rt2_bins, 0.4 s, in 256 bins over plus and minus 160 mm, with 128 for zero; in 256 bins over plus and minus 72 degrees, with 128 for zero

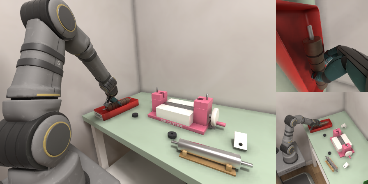R 494 251 44, 61 -8 -79, 13 99 0, 30, tips 14 17 105, 19 59 105, 4 60 105. Base. Camera 21 -308 313, 74 62 -28, 62 -78 -8

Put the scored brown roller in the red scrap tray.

0 128 128 120 128 128 128 207 128 128 128 128 128 128 128 128 128 128 128 128
